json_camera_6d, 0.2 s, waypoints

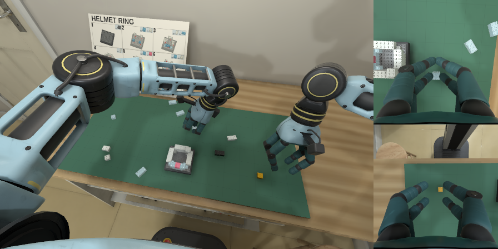R 252 102 451, -7 84 53, -98 -15 11, 27, tips 19 -22 131, 19 21 131, -19 22 131, -19 -22 131. L 13 4 611, -36 50 78, 15 -80 58, 0, tips 19 6 130, 19 -7 130, -19 -13 131, -19 15 131. Base. Head 10 53. Camera 1354, 0 -59 -80
{"right": {"position": [0.252, 0.102, 0.451], "rotation": [-0.170, 0.514, -0.841, -0.983, -0.153, 0.106], "gripper": 0.027, "thumb": [0.019, -0.022, 0.131], "index": [0.019, 0.021, 0.131], "middle": [-0.019, 0.022, 0.131], "ring": [-0.019, -0.022, 0.131]}, "left": {"position": [0.013, 0.004, 0.611], "rotation": [-0.919, -0.329, -0.216, 0.149, -0.799, 0.583], "gripper": 0.000, "thumb": [0.019, 0.006, 0.130], "index": [0.019, -0.007, 0.130], "middle": [-0.019, -0.013, 0.131], "ring": [-0.019, 0.015, 0.131]}, "base": [0.000, 0.000, 0.000], "head": [0.175, 0.932]}

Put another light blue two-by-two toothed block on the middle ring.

{"right": {"position": [0.252, 0.102, 0.451], "rotation": [-0.170, 0.514, -0.841, -0.983, -0.152, 0.106], "gripper": 0.027, "thumb": [0.019, -0.022, 0.131], "index": [0.019, 0.022, 0.131], "middle": [-0.019, 0.023, 0.131], "ring": [-0.019, -0.022, 0.131]}, "left": {"position": [0.000, 0.038, 0.562], "rotation": [-0.917, -0.341, -0.208, 0.162, -0.793, 0.587], "gripper": 0.000, "thumb": [0.019, 0.004, 0.130], "index": [0.019, -0.002, 0.129], "middle": [-0.019, -0.007, 0.130], "ring": [-0.019, 0.009, 0.129]}, "base": [0.000, 0.000, 0.000], "head": [0.177, 0.932]}
